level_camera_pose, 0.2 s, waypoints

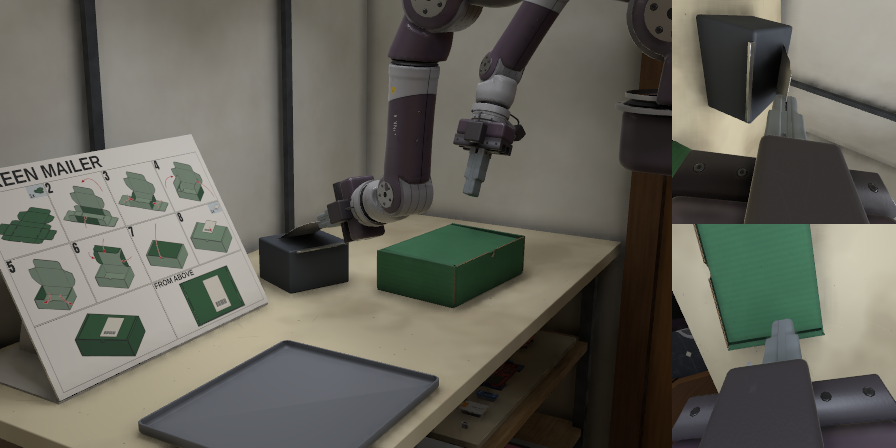R 245 308 1483, -25 93 -28, -77 -1 63, 0. L -13 330 1340, -50 37 78, -20 -93 32, 0. Base. Camera 455, 0 24 97, 100 0 0
R561577621475593472423499563000 L497583585450537578480407532000 B500500500

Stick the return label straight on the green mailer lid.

L500572587451548573474412540000
